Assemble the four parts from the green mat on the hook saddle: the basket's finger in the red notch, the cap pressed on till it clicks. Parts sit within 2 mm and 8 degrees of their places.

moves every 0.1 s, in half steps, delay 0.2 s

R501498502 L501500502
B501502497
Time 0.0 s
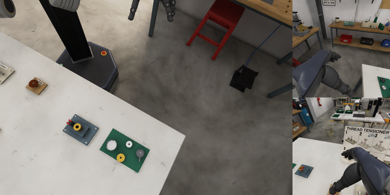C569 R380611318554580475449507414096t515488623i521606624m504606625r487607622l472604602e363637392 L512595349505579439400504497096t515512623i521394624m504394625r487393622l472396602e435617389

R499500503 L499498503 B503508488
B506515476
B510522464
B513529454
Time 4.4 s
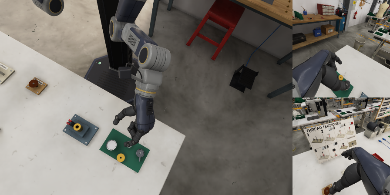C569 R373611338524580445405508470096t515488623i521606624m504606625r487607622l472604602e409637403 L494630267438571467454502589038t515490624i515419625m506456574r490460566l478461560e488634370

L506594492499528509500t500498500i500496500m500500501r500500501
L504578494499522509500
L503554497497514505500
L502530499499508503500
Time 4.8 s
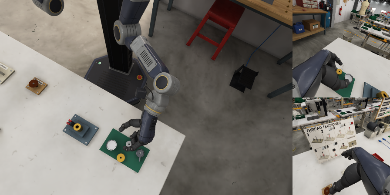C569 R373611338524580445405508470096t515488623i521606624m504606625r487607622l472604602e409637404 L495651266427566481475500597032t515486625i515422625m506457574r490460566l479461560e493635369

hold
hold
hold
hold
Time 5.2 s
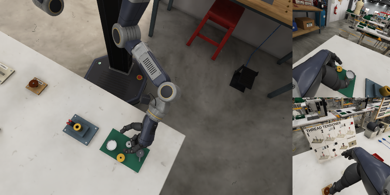C569 R373611338524580445405507470096t515488623i521606624m504606625r487607622l472604602e409637404 L495657265424564485481500598033t515487625i515420625m506456575r490460566l479461560e492635366

hold
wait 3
L485504501t500498500i500502500m500500499
L471510495t500491499i500508500m500500498r500500498l500500499
L459518493t500495500i500504500m500500499r500500499
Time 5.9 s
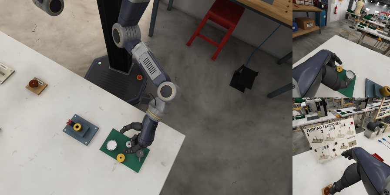C569 R373611338524580445405508470096t515488623i521606624m504606625r487607622l472604602e409637404 L495657265425564484480500598033t515487625i515420625m506456575r490460566l479461560e492635366

L455526492t500501500i500499500l500501500
L464536493m500500501r500500501l500500501
L475542496e491498499
L487538498e490498497
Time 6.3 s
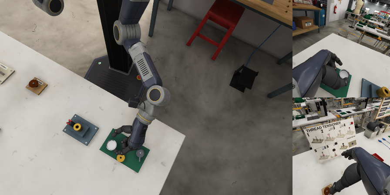C569 R373611338524580445405508470096t515488623i521606624m504606625r487607622l472604602e409637404 L485663263425564485480500598029t515484624i515422625m506457574r490460566l479461559e493635369

L496528499e499500496
L501514502501500497500
hold
L501498502500500500500
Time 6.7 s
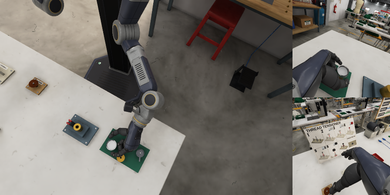C569 R373611338524580445405508470096t515488623i521606624m504606625r487607622l472604602e409637403 L483670263425564485480500598031t515485624i515422625m506456574r490460566l479461560e492635369

hold
Lt500495500i500504500
Lt500494500i500505500
hold
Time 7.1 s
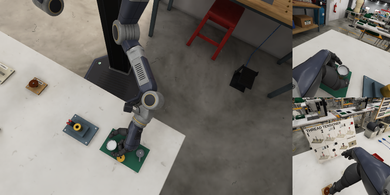C569 R373611338524580445405508470096t515488623i521606624m504606625r487607622l472604602e409637403 L483670263425564485481500598030t515485624i515422625m506456574r490460566l479461560e492635369

Lt500495500i500504500
Lt500496500i500504500
Lt500496500i500501500
Lt500497499i500503499l500500499
Lt501492498i501508498m500500498r500500497l500500498
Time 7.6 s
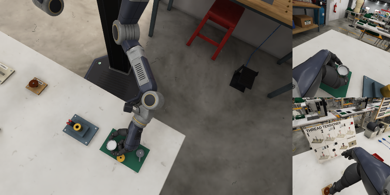C569 R373611338524580445405508470096t515488623i521606624m504606625r487607622l472604602e409637403 L483670263425564485480500598022t515479625i515427625m506456574r490460566l479461560e492635369

L501496502t501487497i502514497m500500497l501500497
L501482502m500500497r500500497
L499464503t501487497i501513498m500500497r500500497l501499497
L497454503m500500497r500500497
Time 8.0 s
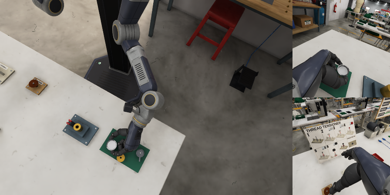C569 R373611338524580445405508470096t515488623i521606624m504606625r487607622l472604602e409637403 L483669263425564485480500598020t515477624i516428625m506456572r490460564l479461558e492635369

L492448507m500500497r500500497l500500498
L472446516m500500497r500500497l500500498
L451450525
L436460535500498500500i502514497m500500497r500499497l500499498
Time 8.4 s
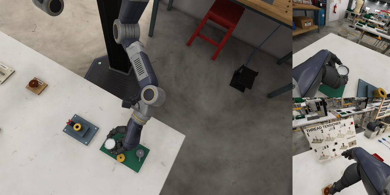C569 R373611338524580445405508470096t515488623i521606624m504606625r487607622l472604602e409637403 L482659263425565485480500598020t515477624i515428625m506456568r490460560l479460555e492635370

L425472540
L419480540m500500497l500499498
L417490541
L424502538m500499498r499499499
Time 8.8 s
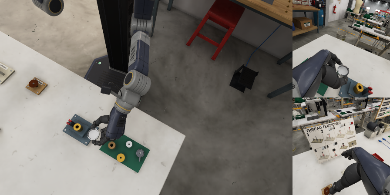C569 R373611338524580445405508470096t515488623i521606624m504606625r487607622l472604602e409637403 L467651271426565485480500598020t515477624i515428625m506456565r490459558l478459553e507637380

L439510531
L463516521
L485520511r500498499l500499499
L497514505
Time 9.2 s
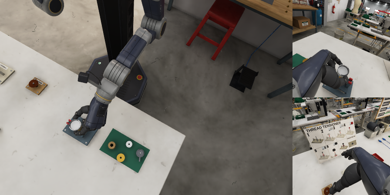C569 R373611338524580445405508470096t515488623i521606624m504606625r487607622l472604602e409637403 L451652278425565485480500598020t515477624i515428625m506455563r490458557l478459551e520636381

hold
hold
hold
L501500502
L500502500
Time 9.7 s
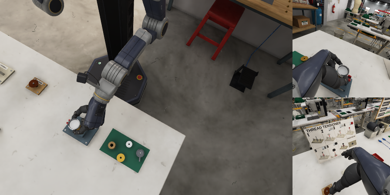C569 R373611338524580445405508470096t515488623i521606624m504606625r487607622l472604602e409637403 L450655279425565485480500598020t515477624i515428625m506455563r490457556l478458551e521636381

L499506498
L500508500
L501508502
L501508502
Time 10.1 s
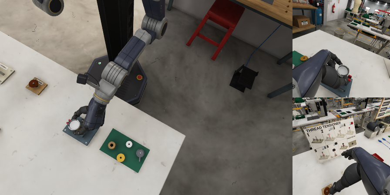C569 R373611338524580445405508470096t515488623i521606624m504606625r487607622l472604602e409637403 L450656279425564485480500598020t515477624i515428625m506455563r490457556l478458551e521636381

L501508502
L501508502
L501508502
L501508502
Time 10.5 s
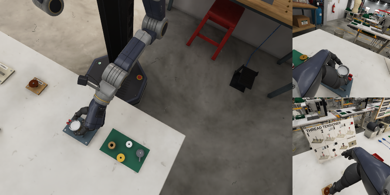C569 R373611338524580445405508470096t515488623i521606624m504606625r487607622l472604602e409637403 L450658279425565485480500598020t515477624i515428625m506455563r490457556l478458551e521636381

L501510502
L501510502
L501508502
L501508502
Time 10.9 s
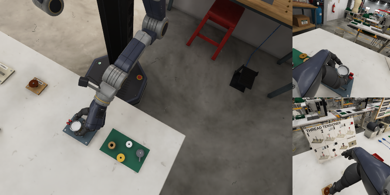C569 R373611338524580445405508470096t515488623i521606624m504606625r487607622l472604602e409637403 L450661279425565485480499598020t515477624i515428625m506455563r490457556l478458551e521636381

L501508502e509498497
L501508502e509498497
L501508502e502500499
L501508502
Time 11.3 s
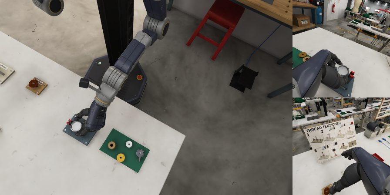C569 R373611338524580445405508470096t515488623i521606624m504606625r487607622l472604602e409637403 L450663279425565485480499598020t515477624i515428625m506455563r490457556l478458551e522636380

L501506502
hold
hold
L501502502t501490498i501510498
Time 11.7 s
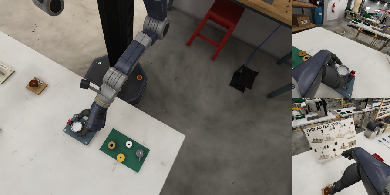C569 R373611338524580445405508470096t515488623i521606624m504606625r487607622l472604602e409637403 L450664279425564485480500598020t515477624i516428625m506455563r490457556l478458551e523636380

Lt500497500i500503500
Lt500501500i500499500
Lt500502500i500498500
Lt500503500i500497500
L501496502t500504500i500496500
L503480501i500497500
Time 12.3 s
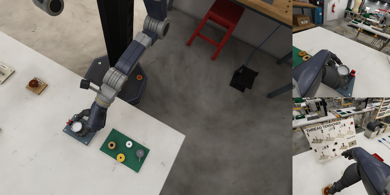C569 R373611338524580445405508470096t515488623i521606624m504606625r487607622l472604602e409637403 L450665279425565485480500598023t516479624i516426625m506455563r490457556l478458551e523636380

L509466501498498501500t500503500i500498500m500501505r500502504l501502503
L529466499500486500500t500502500i500499500m500502507r500501503l500501503
L554476497501470497500m500502508r500502507l501502506
L574488494501456497500t500502500i500499500m500500506r500500504l500501503
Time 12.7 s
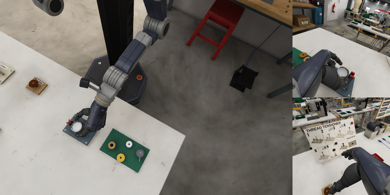C569 R373611338524580445405508470096t515488623i521606624m504606625r487607622l472604602e409637403 L451661278425564484479500598029t516483624i515423625m506456564r490457556l478458551e523636380

L584496493501446497500m500499504r500500504l501502504
L583500491501440497500r500500502l501501503
L579504490501438497500r500500502
L575506489501438497500m500500501r500500502
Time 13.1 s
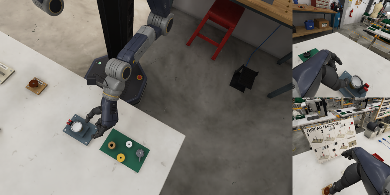C569 R373611338524580445405507470096t515488623i521606624m504606625r487607622l472604602e409637403 L466658276435566462450500586030t515485624i515422625m506457573r490459563l478461556e527634385

L575510489501438497500r500501501l500500501
L576514489502438499500r500501501
L576516489502438499500r500501501
L578520488504440499500
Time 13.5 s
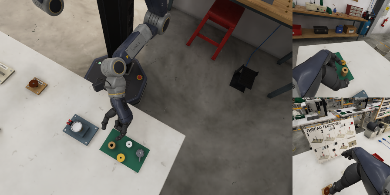C569 R373611338524580445405508470096t515488623i521606624m504606625r487607622l472604602e409637403 L487660272464567435413500549031t515485624i515422625m506457574r490459565l479461559e520636385

L578522486504444499500
L564520489502456499500
L544516493502472499500
L525510498502486499500
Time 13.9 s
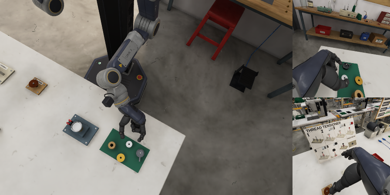C569 R373611338524580445405508470096t515488623i521606624m504606625r487607622l472604602e409637403 L505664268495569427400500507031t515485624i515422625m506457574r490460566l479461559e509637379

hold
hold
hold
hold
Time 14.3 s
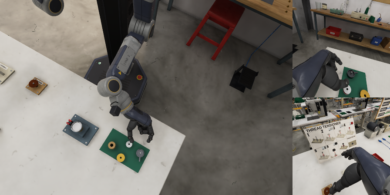C569 R373611338524580445405507470096t515488623i521606624m504606625r487607622l472604602e409637403 L510666268502569428400500498031t515485624i515422625m506457574r490460566l479461559e507637378

hold
L502504480t500498500i500501500
L504512461t500493500i500506500m500500499r500500499l500499499
L505526454t500498500i500501500m500500501r499500500l500499500e453496467
L504536456t500493499i500506499m500500499r500500499l500500499
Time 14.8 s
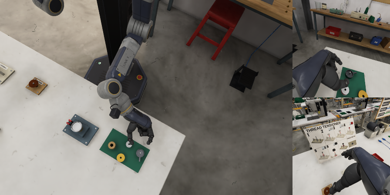C569 R373611338524580445405507470096t515488623i521606624m504606625r487607622l472604602e409637403 L510667264501569428400500498030t516485624i515422625m506457574r490460566l479461559e505637376

L500538475t500501500i499500500m500500501r500500501l500500501
L503532495t500495500i500506500m500500499r501500500l501500500
L503518501t500502501i500498501m500500501r500500501
Lt499501500i500499500
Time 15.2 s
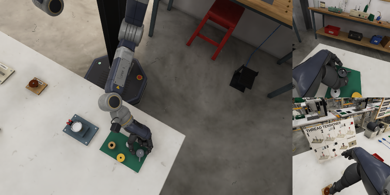C569 R373611338524580445405508470096t515488623i521606624m504606625r487607622l472604602e409637403 L510675256501569428400500498023t516480624i515427625m506457574r490460566l479461559e497636370

L501500502
hold
Lt500496500i500504500
Lt500495500
Li500504500
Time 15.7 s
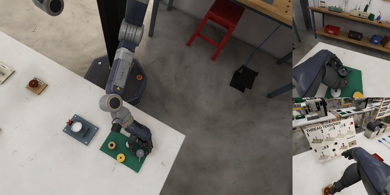C569 R373611338524580445405508470096t515488623i521606624m504606625r487607622l472604602e409637403 L511676257501569428400500498024t515481624i515426625m506457575r490460566l479461559e497636370

Lt500496500i500505500
hold
Lt500501500i500505500
Lt500497499i500503499m500500499
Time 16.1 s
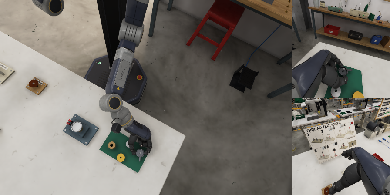C569 R373611338524580445405508470096t515488623i521606624m504606625r487607622l472604602e409637403 L511676257501569428400500498017t515476624i515431626m506457575r490460566l479461559e497636370

Lt501491498i501508498m500500497r500500498l500500498
L499496503t501485497i501512497r500500497
L497476503500504500500m500500497l500500497
L493456504500510500500t501486497i502514497m500500497r500500497
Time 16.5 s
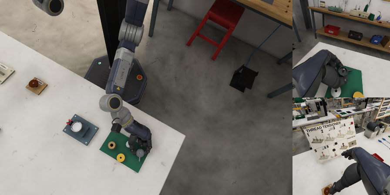C569 R373611338524580445405508470096t515488623i521606624m504606625r487607622l472604602e409637403 L511676257501569428400500498016t515475624i515432625m506456573r490460565l479461558e497636370

L479444512500528500500i502515496m500500497r500500497l501500498
L460440518500550500500m500500497r500500497l501499498
L448446522500560500500m500500497r500500497l500499498
L444458521500564500500
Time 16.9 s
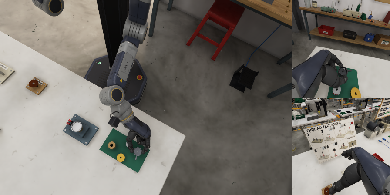C569 R373611338524580445405508470096t515488623i521606624m504606625r487607622l472604602e409637403 L505665259486570430402500520015t515474624i515433625m507456569r490460561l479460555e505637376

L443470519501564502500m500500497r500499497l500500498
L445476519499564503500
L445480519498564501500m500500497r500499498l500499498
L445482519500562500500
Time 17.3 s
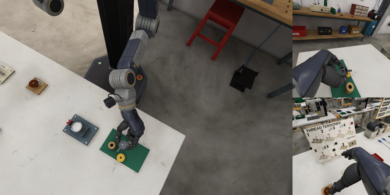C569 R373611338524580445405508470096t515488623i521606624m504606625r487607622l472604602e409637403 L492658263457570442419499559015t515474624i515433625m507456566r490460558l479460553e513637383

L443486517500562500500m500499498r500499499l500499499
L442488516498564501500
L440492516500564500500
L436494517501564502500r499499499
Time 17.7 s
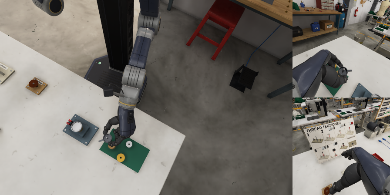C569 R373611338524580445405508470096t515488623i521606624m504606625r487607622l472604602e409637403 L479655268436570468456500590015t515474624i515433625m507456563r490459557l478458552e515636384

L431496519501564502500
L429496520498564501500e421492436
L427500521498562501500
L427506521500556500500
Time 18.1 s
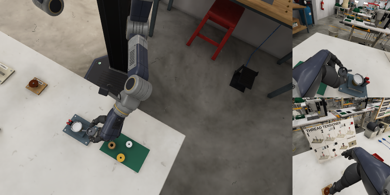C569 R373611338524580445405508470096t515488623i521606624m504606625r487607622l472604602e409637403 L464654273428569502503500600015t515474624i515433625m507455563r490458556l478458551e503637376

L452514514500538500500
L475520508500520500500
L492514507500508500500
hold
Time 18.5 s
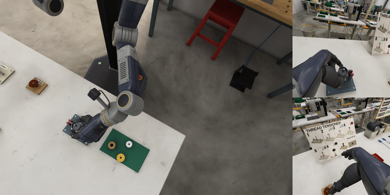C569 R373611338524580445405508470096t515488623i521606624m504606625r487607622l472604602e409637404 L451657277433569528539500592015t515474624i515433625m507455563r490458556l478458551e490634363

hold
hold
hold
L500500500501498502500
L502502499500496506500
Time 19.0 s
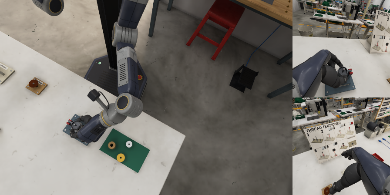C569 R373611338524580445405508470096t515488623i521606624m504606625r487607622l472604602e409637404 L450658278434569528540500592015t515474624i515433625m507455563r490458556l478458551e491634363

L502504499500494506500
L503506501502494506500
L501506502
L501506502
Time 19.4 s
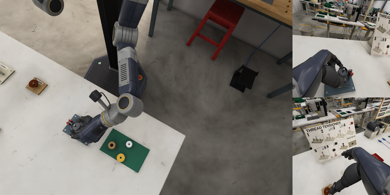C569 R373611338524580445405508470096t515488623i521606624m504606625r487607622l472604602e409637404 L450658277430567526536501593015t515474624i515433625m507455563r490458556l478458551e491634364

L501504502
L501504502
L497504503
L493504504
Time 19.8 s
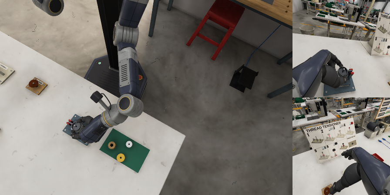C569 R373611338524580445405508470096t515488623i521606624m504606625r487607622l472604602e409637404 L450660277429566526536501593015t515474624i515433625m507455563r490458556l478458551e491634364

L496502501
L502500499
hold
L503500501
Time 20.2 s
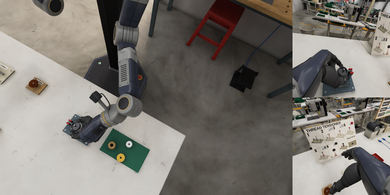C569 R373611338524580445405508470096t515488623i521606624m504606625r487607622l472604602e409637404 L450661278429566526536501593015t515475624i515433625m507455563r490458556l478458551e492635365

hold
hold
Lt500489498i502510498r500499500
L501502502t500496499i501504499r500499500
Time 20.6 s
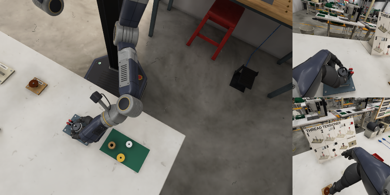C569 R373611338524580445405508470096t515488623i521606624m504606625r487607622l472604602e409637404 L450661277429566526536501593015t515475624i515433625m507455563r490458556l478458551e492635365

Lt500501500i500499500r500501500
Lt500502500i500498500r500501500
Lt500503500i500497500
L501496502t500504500i500496500
